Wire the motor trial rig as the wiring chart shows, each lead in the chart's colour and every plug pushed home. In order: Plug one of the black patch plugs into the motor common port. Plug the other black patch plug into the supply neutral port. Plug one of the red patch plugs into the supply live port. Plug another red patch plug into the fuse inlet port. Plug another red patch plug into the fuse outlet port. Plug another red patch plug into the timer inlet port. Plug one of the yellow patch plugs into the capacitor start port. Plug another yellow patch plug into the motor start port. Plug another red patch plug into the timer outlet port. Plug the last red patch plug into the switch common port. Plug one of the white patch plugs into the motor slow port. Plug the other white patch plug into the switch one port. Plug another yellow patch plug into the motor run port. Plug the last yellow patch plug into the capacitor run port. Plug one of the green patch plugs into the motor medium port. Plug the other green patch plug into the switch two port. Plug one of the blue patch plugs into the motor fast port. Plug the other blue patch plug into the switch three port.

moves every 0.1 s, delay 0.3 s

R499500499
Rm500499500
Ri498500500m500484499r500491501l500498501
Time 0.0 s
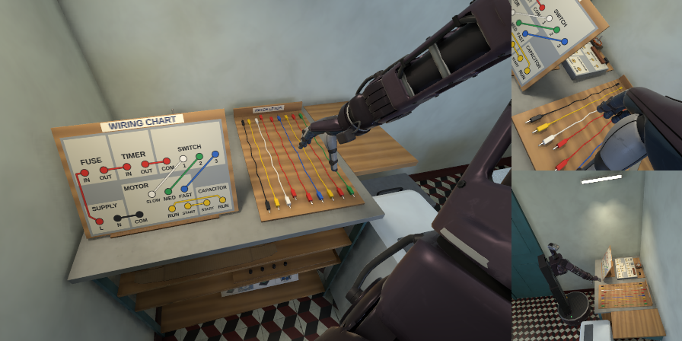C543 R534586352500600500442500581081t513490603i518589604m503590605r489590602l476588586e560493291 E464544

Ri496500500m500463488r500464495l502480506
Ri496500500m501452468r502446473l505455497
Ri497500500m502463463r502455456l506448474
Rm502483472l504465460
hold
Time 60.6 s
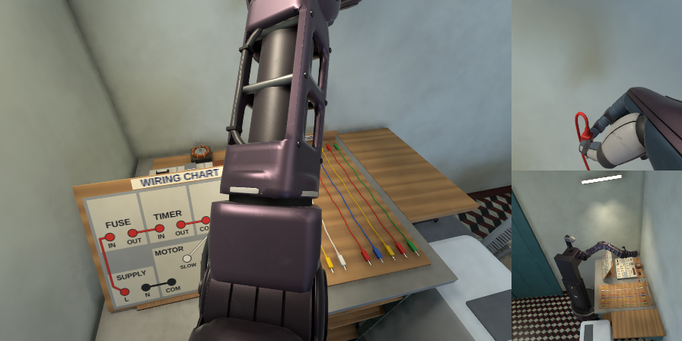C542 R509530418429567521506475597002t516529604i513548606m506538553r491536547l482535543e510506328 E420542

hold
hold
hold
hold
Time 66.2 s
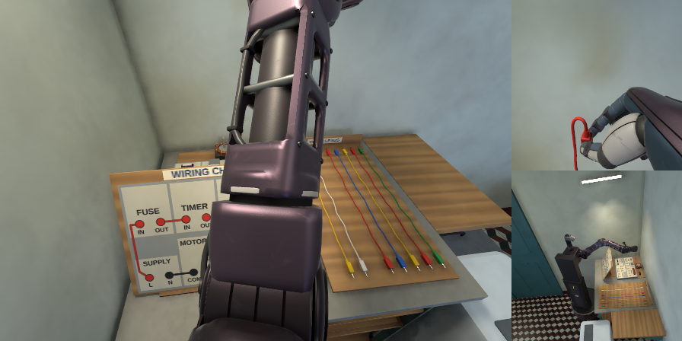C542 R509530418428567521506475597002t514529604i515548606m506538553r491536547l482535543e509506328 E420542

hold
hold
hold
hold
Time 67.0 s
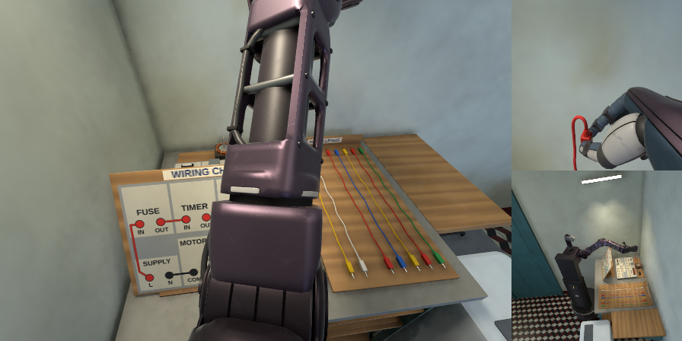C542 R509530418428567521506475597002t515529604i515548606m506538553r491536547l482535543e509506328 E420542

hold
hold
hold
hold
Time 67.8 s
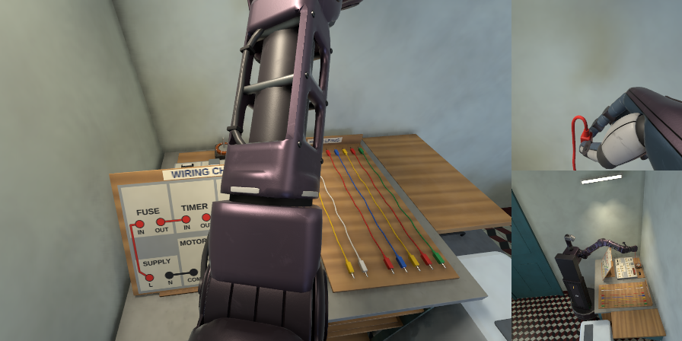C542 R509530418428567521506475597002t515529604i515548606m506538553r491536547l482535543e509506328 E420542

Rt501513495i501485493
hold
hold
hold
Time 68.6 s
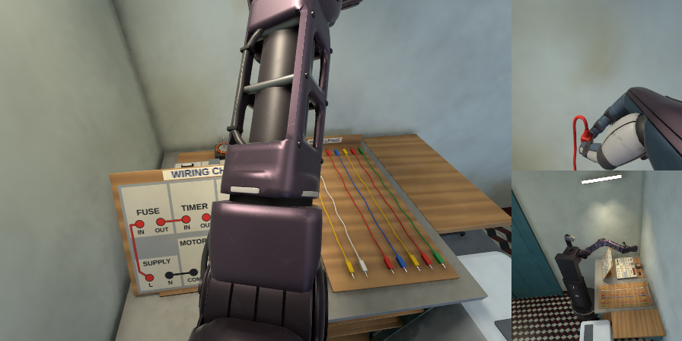C542 R509530418428567521506475597002t515528604i514547605m506538553r491536547l482535543e509506328 E420542

Rt500515495i502487495
hold
hold
hold
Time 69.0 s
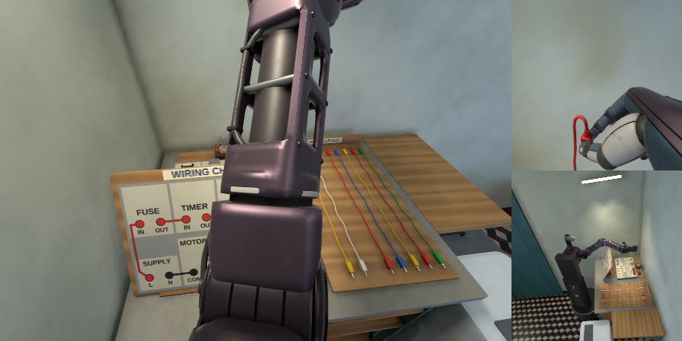C542 R509530418428567521506475597002t515528604i513547605m506538553r491536547l482535543e509506328 E420542

Rt500514496i503485494
hold
R497499494500499500500
R495499489501497499500
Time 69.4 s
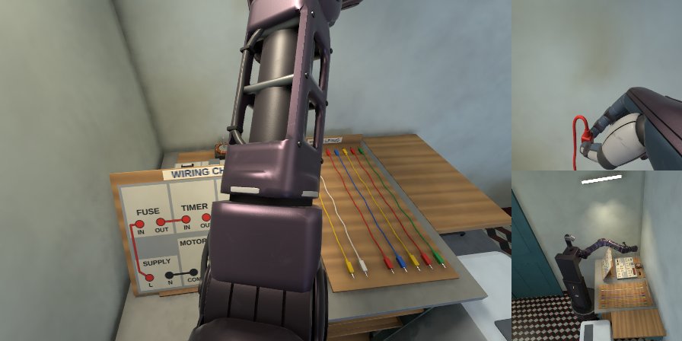C542 R509530418428567521506475597002t514528604i513548605m506538553r491536547l482535543e509506328 E420542

R493497483501495498500
R492497480501494498500
R491497476502493497500
R490497473502492497500t504514495
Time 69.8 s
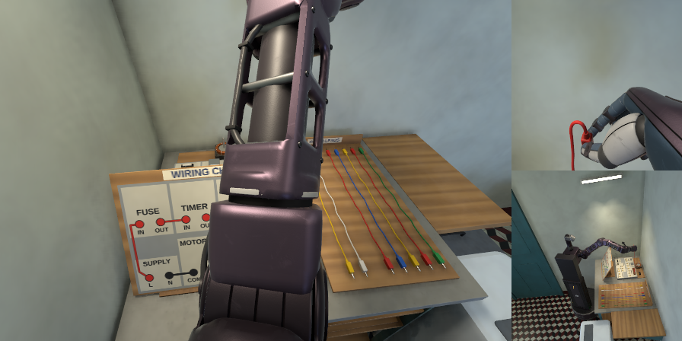C542 R508530415428567519502475597002t512528604i515547605m506538553r491536547l482535543e508504326 E420542

R490497471502491496500
R490498472502491496500e502487485
R492500475502491497500
R494501478501492497500
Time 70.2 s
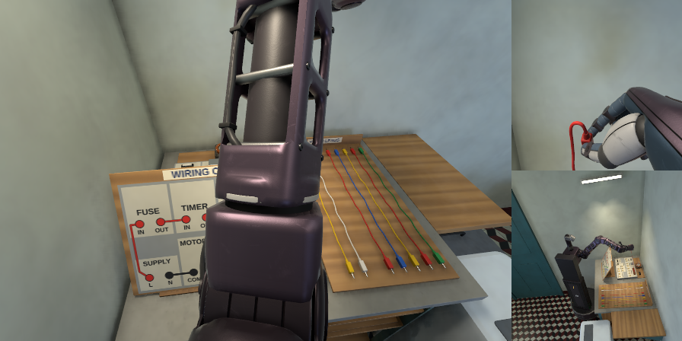C542 R504529405430570514491472596002t513528604i515548605m506538553r491536547l482535543e506497320 E420542

R496502482501493497500e495497498
R496503486501494497500e490501503
R497505488501494498500e491503504
R498506488500494498500e496502503
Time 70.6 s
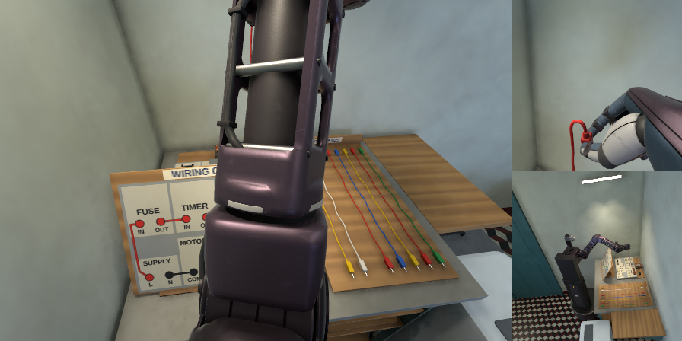C542 R502530396431572508479470593002t514528604i515548605m506538553r491536547l482535543e506493315 E420542

R500508487501494498500
R502511487501493497500
R504516486501492496500e513502500
R505521484501490496500e518501499
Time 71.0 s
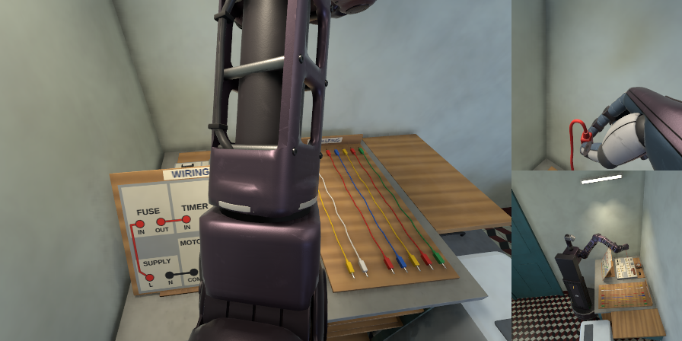C542 R502532391433574503471470591002t514528604i515548605m506538553r491536547l482535543e504493315 E420542

R507524481502489496500e520501499
R509527479502488495500e523502498
R512530476502487494500e528504496
R514532474502486493500e529505496
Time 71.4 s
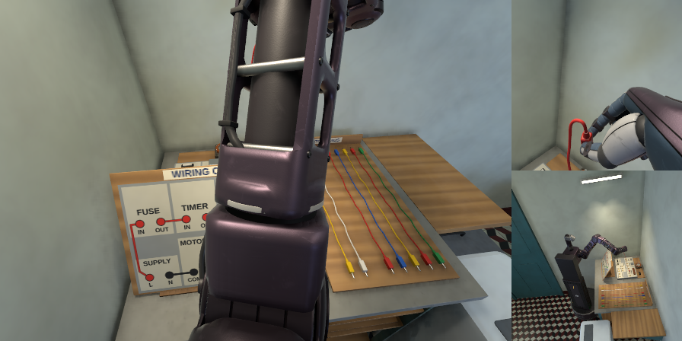C542 R504541385437578497458470585002t514528604i515547605m506538553r491536547l482535543e510494315 E420542

R515535470502485492500e527506497
R514537467501485492500e524506497
R502539468501484491500t504515495e516506499
R486539472500483491500e510505501
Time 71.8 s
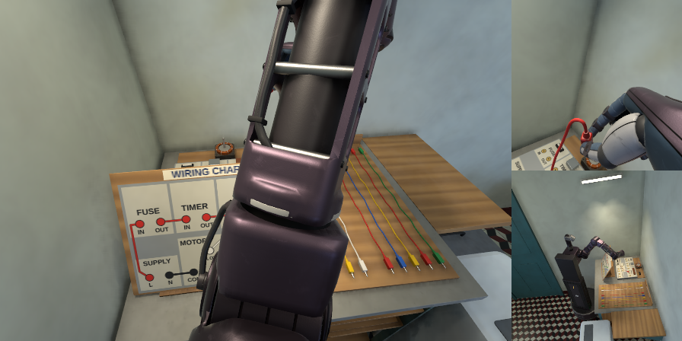C542 R510554374446583488440472575002t514528604i515548605m506538553r491536547l482535543e521495313 E420542

R467536479499484491500e498503506
R454532486499487492500e485502511
R448529490498489493500
R447528492498491494500
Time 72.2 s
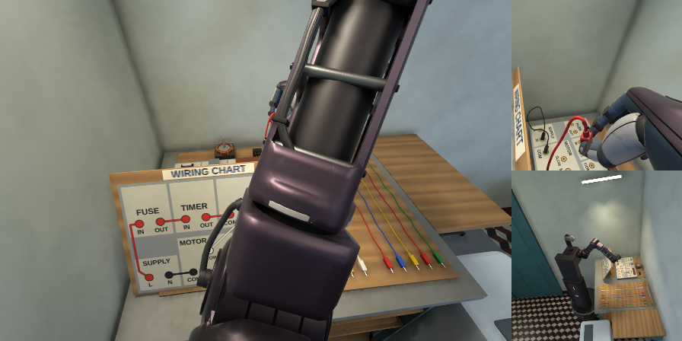C542 R506570363460589478422479559002t516528605i515548605m506538553r491536547l482535543e525496313 E420542

R448528493497493495500t500514494i501486494
R449528494497494496500
R449530497496495497500
R449532501496496497500
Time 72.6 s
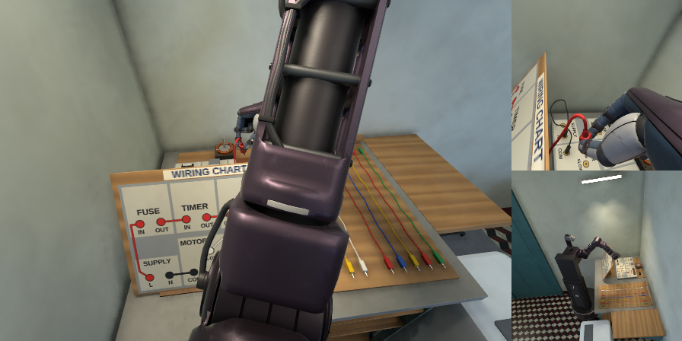C542 R486583360472591470413489548000t517530604i515546605m506538553r491536547l482535543e516498319 E420542

R450534504495497498500
R452534506495498499500
R453535506495499499500
R453535507495500500500
